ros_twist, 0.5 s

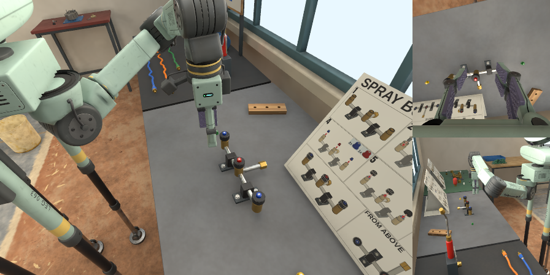R 559 -138 983, 0 0 -100, 12 99 0, 60. Base. Camera 487 -514 1313, 12 73 -68, 97 -23 -8

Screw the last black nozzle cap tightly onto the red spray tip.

finished: true
